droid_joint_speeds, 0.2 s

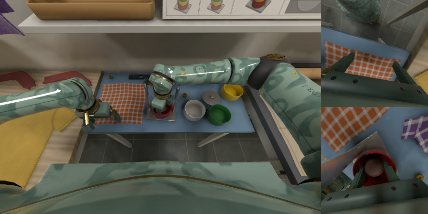R joints 87 15 -97 103 -136 99 -7, 413 -8 38, 0 1 -100, 92 -40 0, 51. L joints 66 64 -78 135 100 -106 106, 345 249 46, -1 0 -100, -5 100 0, 110. Torso joints 269. Base. Camera 160 0 506, 48 0 -88, -1 -100 0

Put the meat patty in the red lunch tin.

[-0.02, -0.01, -0.01, -0.01, -0.01, -0.01, 0.00, 0.54, 0.00, 0.00, 0.00, 0.00, 0.00, 0.00, 0.00, 0.00, 0.000, 0.000, 0.000, 0.00]
